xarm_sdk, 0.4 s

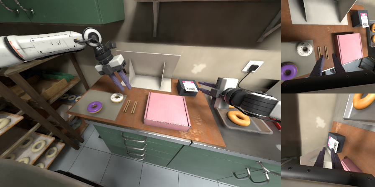R 658 -194 155, 85 32 -41, -41 -7 -91, 24. L 514 209 165, 13 -35 -93, 6 -93 36, 35. Base. Head 16 42. Camera 151 23 483, 72 20 -67, 27 -96 0
right.set_servo_cartesian([658.0, -193.6, 154.7, -114.6, 4.0, -71.4])
right.set_gripper_position(158)
left.set_servo_cartesian([513.8, 209.4, 165.0, 158.7, -5.9, 6.0])
left.set_gripper_position(234)
base.move(0.0, 0.0, 0.0)
head.move(15.7, 42.0)

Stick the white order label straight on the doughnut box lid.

right.set_servo_cartesian([659.7, -192.0, 140.9, -115.0, 4.0, -71.5])
left.set_servo_cartesian([513.9, 209.5, 164.8, 158.7, -5.9, 6.0])
base.move(0.1, 0.0, 0.0)
head.move(15.6, 42.0)
